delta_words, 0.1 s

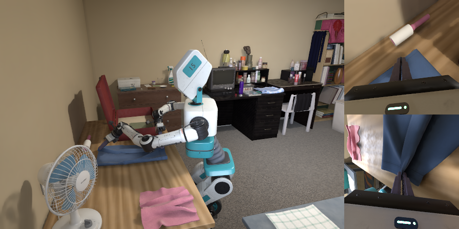R -88 751 1401, 15 79 -59, -19 61 77, 5. L -536 749 1409, -72 68 13, 29 12 95, 4. Base. Camera 783, -1 34 94, 100 2 0

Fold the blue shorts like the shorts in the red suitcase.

R down 1 away 3 tipaway 0 close 1 L left 1 down 4 away 5 tipaway 0 open 2 B500500500
